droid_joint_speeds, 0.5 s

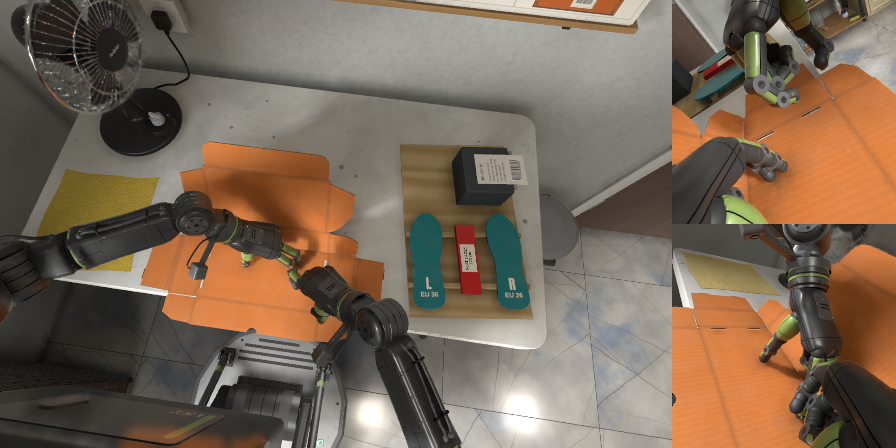R joints -18 35 -15 125 57 -55 -19, 277 -114 59, -11 31 -94, 70 70 15, 29, tips 16 16 107, 16 78 107, 6 43 74, -10 40 66, -22 39 59. L joints 38 26 -70 92 71 -53 -31, 352 -22 16, -14 -5 -99, -10 99 -4, 94, tips 16 9 124, 24 -100 125, 7 -99 125, -10 -40 66, -22 -39 60. Torso joints 455. Base. Camera 173 -187 809, 35 4 -94, 14 -99 1

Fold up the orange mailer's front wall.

[-0.72, -0.60, -0.20, 0.02, -1.04, 0.92, -0.24, 0.70, 0.000, 0.000, 0.000, 0.000, 0.000, 0.000, 0.000, 0.000, 0.000, 0.000, 0.000, 0.000, 0.000, 0.000, 0.000, -0.01, -0.01, 0.00, -0.04, 0.01, 0.02, -0.04, 0.05, 0.000, -0.003, 0.000, 0.000, 0.000, 0.000, 0.000, -0.003, 0.001, 0.000, 0.000, 0.000, 0.000, 0.000, 0.000, 0.000, 0.000, 0.000, 0.000]
